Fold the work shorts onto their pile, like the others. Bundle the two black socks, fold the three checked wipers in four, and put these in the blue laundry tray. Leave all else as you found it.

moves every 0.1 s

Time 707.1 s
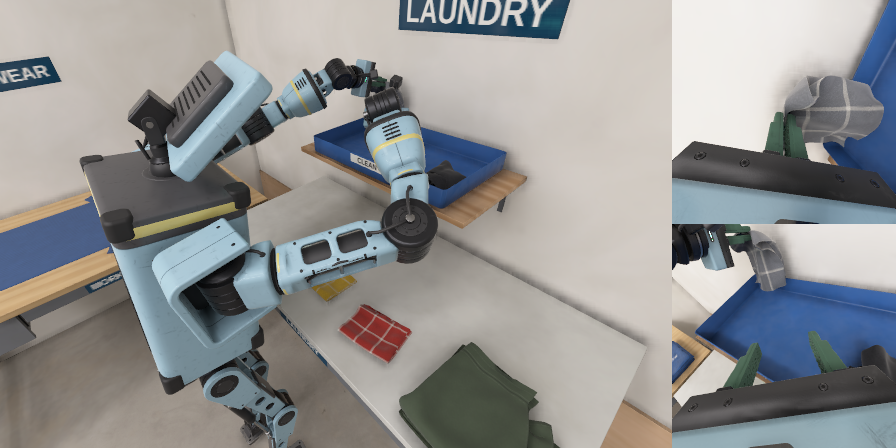C536 R540587483518553583598500478066e534591369 L543572563573529562478596481004e436586506

hold
hold
L500508500
L500516500499500501500
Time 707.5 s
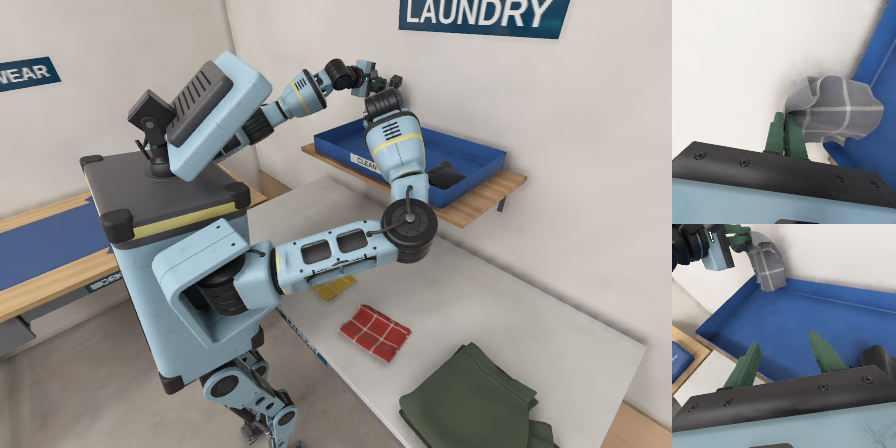C536 R540586483519553583598500478066e534591369 L543573563573529562478596481004e435587506

L498518499498500503500
R500500500 L496514497497500504500
L492512493496500505500
L488512489495500506500
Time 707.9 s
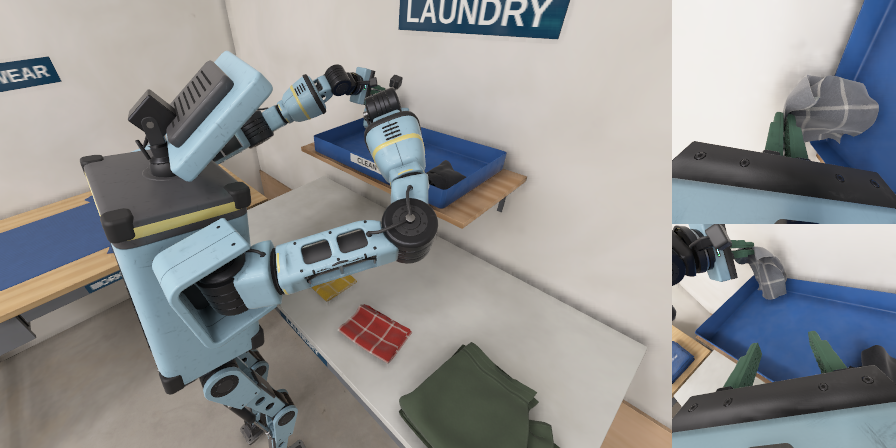C536 R540587483518553583598500478066e534591369 L541580561571536561472593477004e433590509

L487511489494500506500
L488510489494500507500
L488509489494500508500
L488509488494500507500
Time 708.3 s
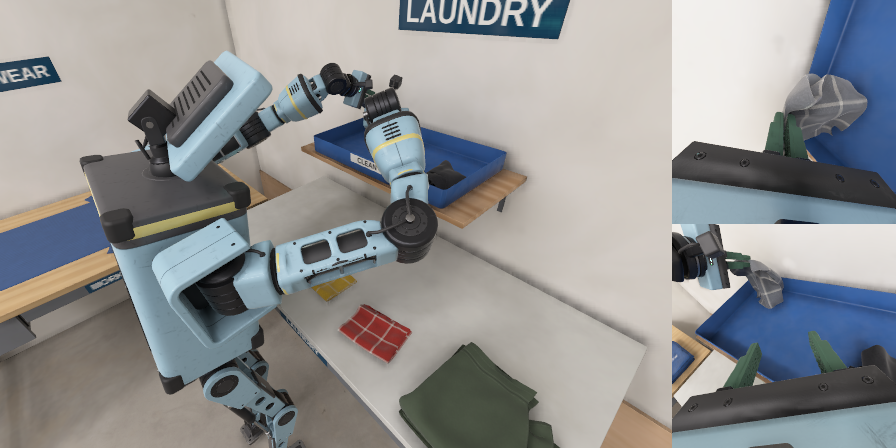C536 R540587483518553583598500478066e534591369 L535584556566548557463587469004e430591513

L487509489494500507500
L487510490494500507500e494497504
L488511490494500506500
L489511490495500506500
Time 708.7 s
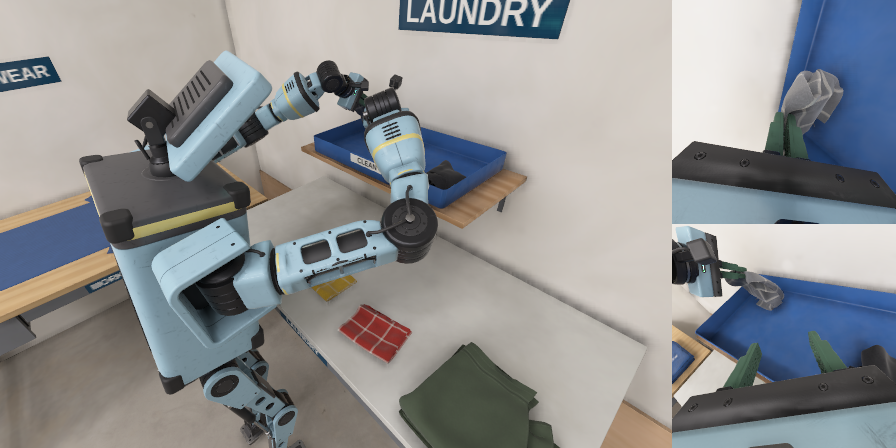C536 R540586483518553583598500478066e534590369 L530588552562558553456581462004e428591515

L489513490495500506500
L490512490495500506500
L490513491495500505500
L489513491495500505500
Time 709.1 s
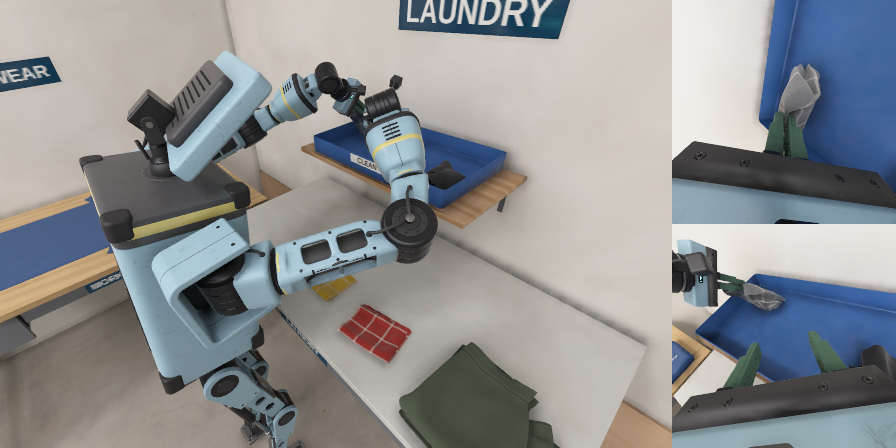C536 R540587483518553583598500478066e534591369 L525594547556568548448574456004e426593516

L489513492496500505500
L491513492496500504500
L491514492496500504500
L491514492496500505500
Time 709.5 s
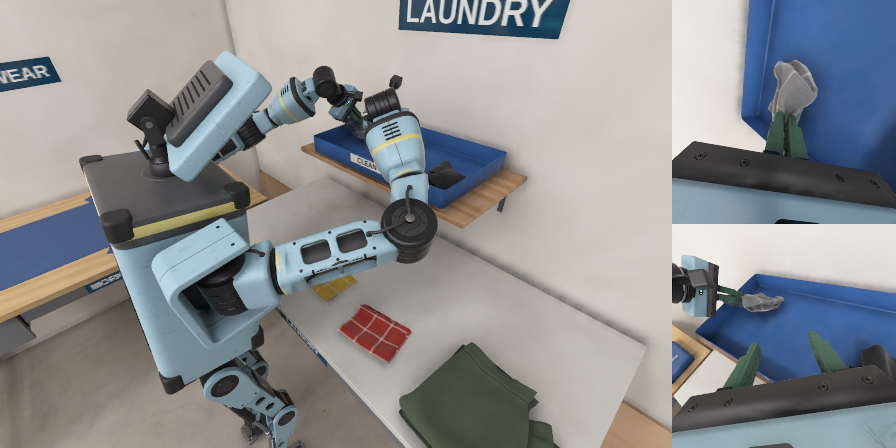C536 R540587483518553583598500478066e534591369 L521599544552573544444568452004e425596518

L495508495
hold
hold
hold
L497506497498500502500
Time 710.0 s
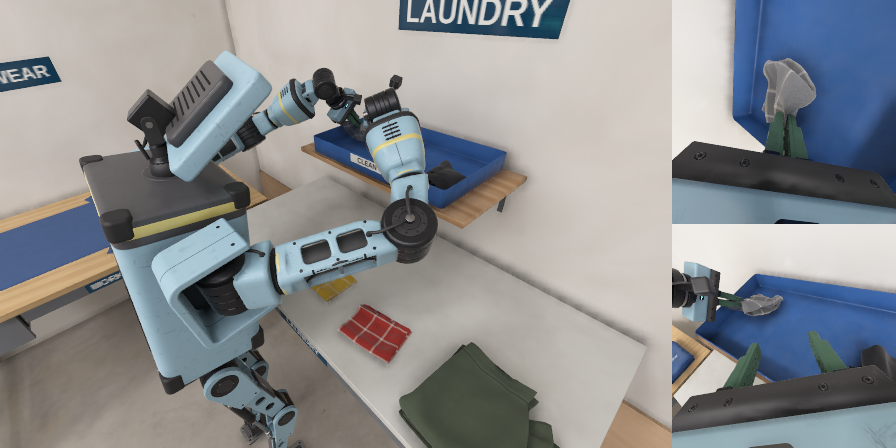C536 R540587483518553583598500478066e534591369 L519602543549576542442565451004e424597519

L493512494496500504500
L492514493495500505500
L492513493495500505500
L492513493496500505500
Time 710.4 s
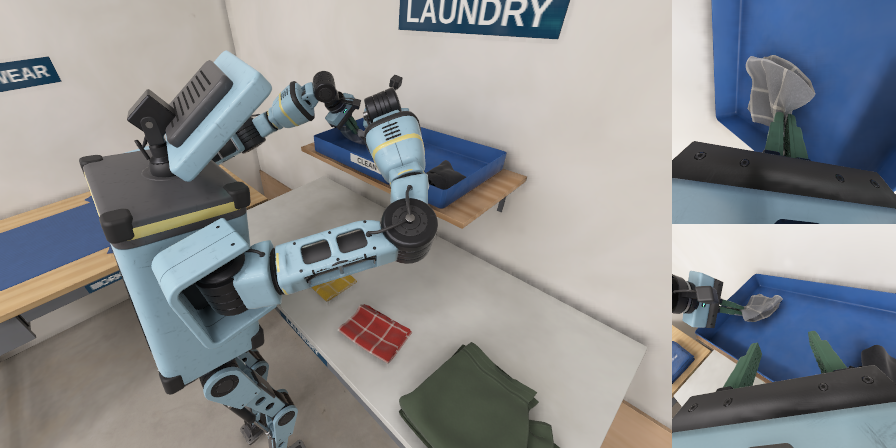C536 R540587483518553583598500478066e534591369 L516608540544582537438557447004e424599519

L493514493496500505500
L493514494496500505500
L493515494495500506500
L493514494495500505500
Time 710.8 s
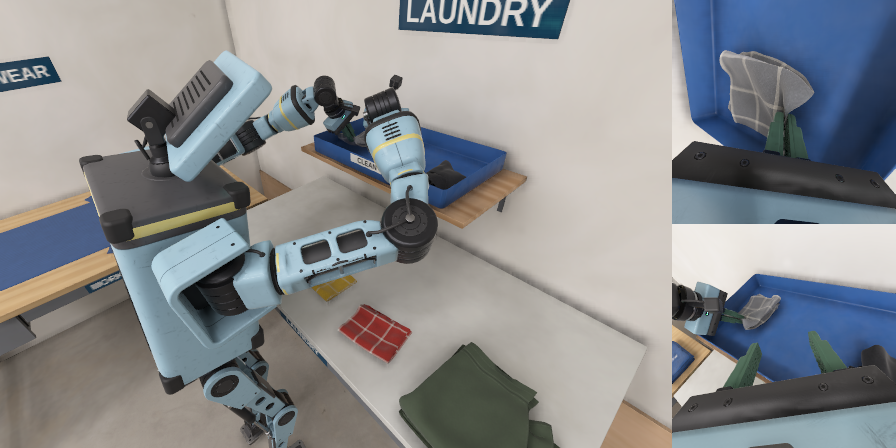C536 R540587483518553583598500478066e534591369 L513614537537587532434549443004e424601519

L494513494496500505500
L496508496
L498503498499500501500
L499501500
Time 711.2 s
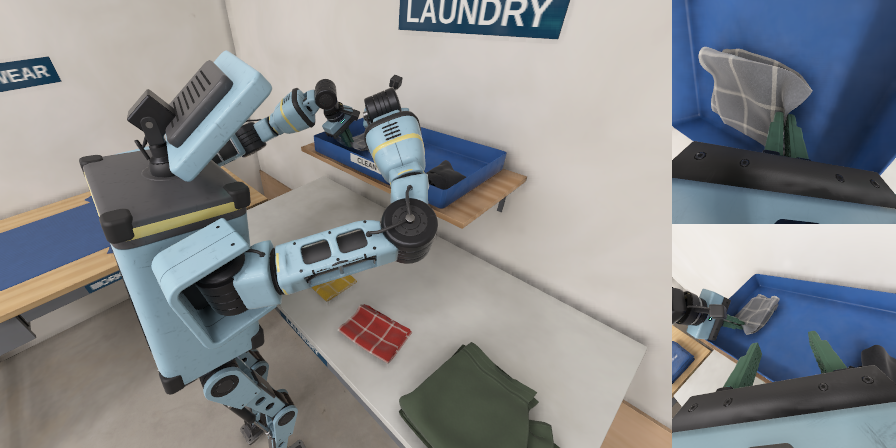C536 R540587483518553583598500478066e534591369 L511617536533590528432544442004e424602519

hold
R500500499 L501499501
R499499496498499501500 L506490505503500497500
R498497493495498501500 L510481509505500494500
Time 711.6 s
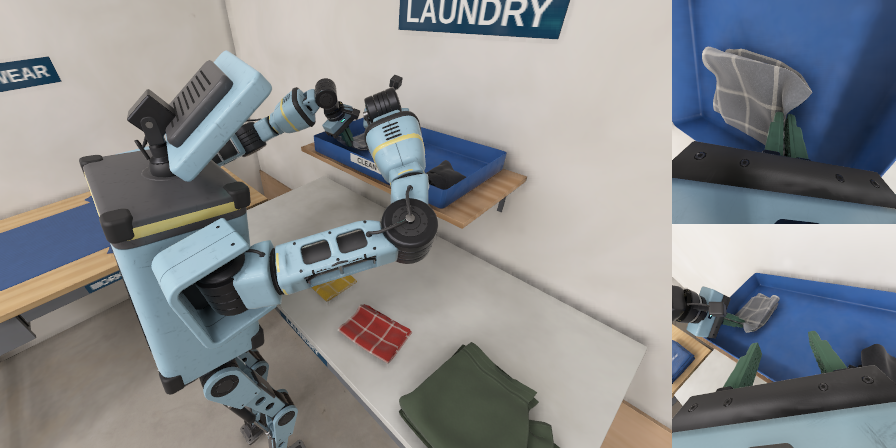C536 R540587482518554582598500479066e534590369 L512616537535589530432546442004e424602519

R497496491494498501500 L512476510506500493500
R496498491494498501500 L513474511506500493500
R496499490493498501500 L514473512507500493500
R496499489492498501500 L515471514507499492500
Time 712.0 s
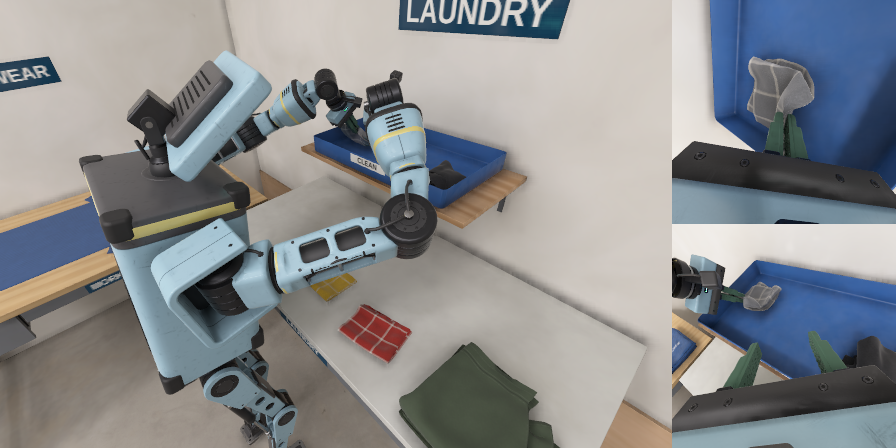C536 R538585478514562577598500482066e533587369 L518605541544582538438558447004e426596517

R495500488492497501500 L516470514507500492500
R495501487492496501500 L516468514508500492500
R495500487492496501500 L513468512508500492500
R494501487492497500500 L510469508507500492500
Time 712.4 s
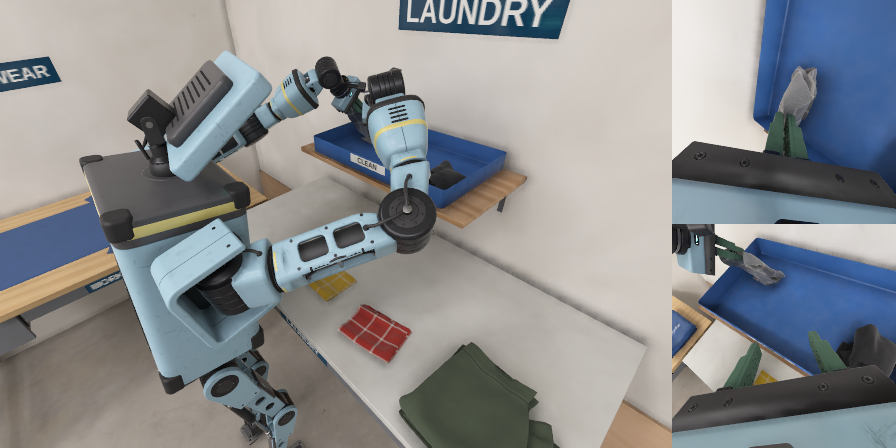C536 R536585473509571570599500487066e533584368 L524591547553571546445570454004e429590514

R495502486492497494500 L505470505506500492500
R496503486492497488500 L502471502505500494500
R496504486492497486500 L500471501505500495500e496487499
R495505485492497486500 L500472499505500495500
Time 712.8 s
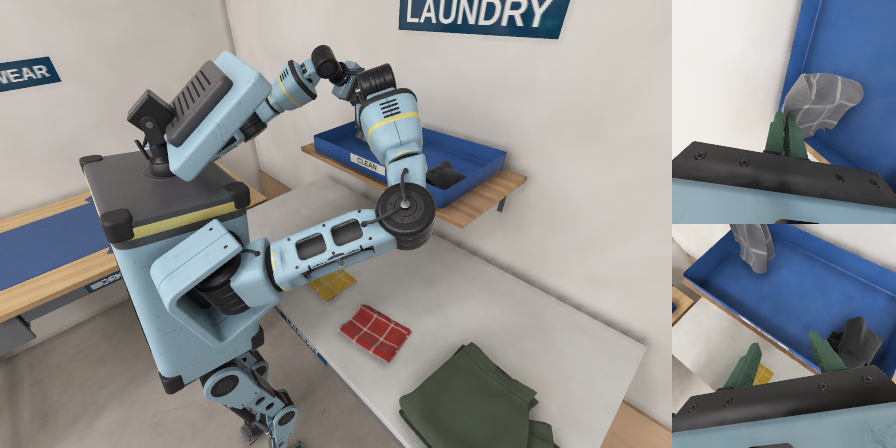C536 R534586467517577561599485493066e532581367 L526578548559562551453578460004e428585513

R496505485493496486500 L499475499504500495500
R496505487493495486500 L497478497503500496500
R497507487492494487500 L490479492503500497500
R496507487492493489500 L482480484502500498500
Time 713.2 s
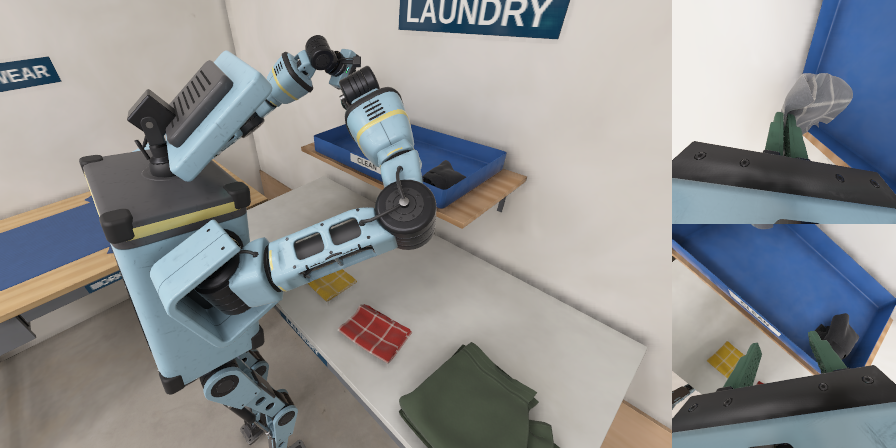C536 R532589461528579554593464503066e532578364 L524568546563556554458583464004e426582514

R496507487492492489500 L474482477
R496507487492492489500 L469484472501500499500
R496508487492491490500 L467490472
R496509487493490491500 L468495473
